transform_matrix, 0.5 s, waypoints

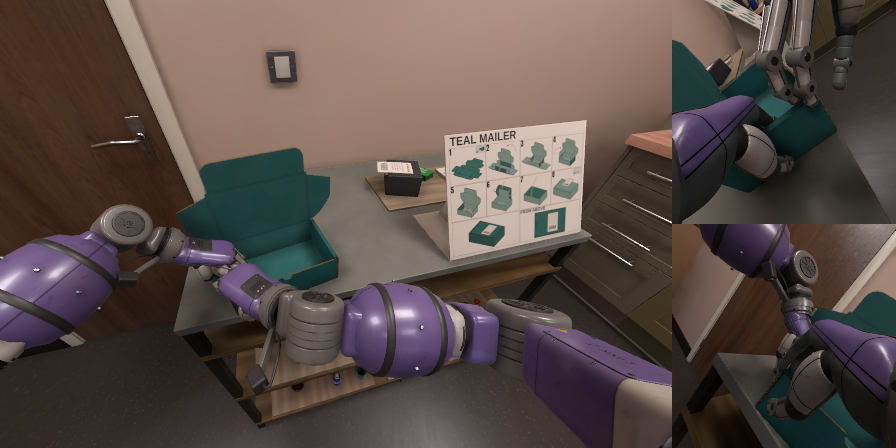R 468 93 906, 41 31 -86, 67 53 52, 43, tips 15 19 124, 21 75 126, 4 80 124, -13 75 122. L 552 123 860, 2 -7 -100, -13 99 -7, 3, tips 16 -43 123, 23 -62 125, 4 -61 124, -12 -61 120. Base. Head -14 40. Camera 169 -22 1312, 74 -19 -64, -25 -97 0
right matrix: -0.617 0.669 0.415 0.468 0.787 0.533 0.310 0.093 -0.014 0.518 -0.855 0.906; gripper: 0.043; thumb: 0.015 0.019 0.124; index: 0.021 0.075 0.126; middle: 0.004 0.080 0.124; ring: -0.013 0.075 0.122
left matrix: -0.991 -0.130 0.016 0.552 -0.131 0.989 -0.066 0.123 -0.007 -0.067 -0.998 0.860; gripper: 0.003; thumb: 0.016 -0.043 0.123; index: 0.023 -0.062 0.125; middle: 0.004 -0.061 0.124; ring: -0.012 -0.061 0.120
base: 0.000 0.000 0.000
head: -0.250 0.698

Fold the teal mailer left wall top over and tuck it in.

right matrix: -0.601 0.705 0.376 0.469 0.799 0.532 0.280 0.091 -0.002 0.469 -0.883 0.924; gripper: 0.047; thumb: 0.015 0.012 0.124; index: 0.021 0.081 0.126; middle: 0.004 0.075 0.128; ring: -0.013 0.082 0.122
left matrix: -0.992 -0.128 0.008 0.552 -0.128 0.990 -0.063 0.123 0.001 -0.064 -0.998 0.853; gripper: 0.000; thumb: 0.016 -0.068 0.111; index: 0.021 -0.042 0.117; middle: 0.004 -0.054 0.122; ring: -0.012 -0.057 0.118
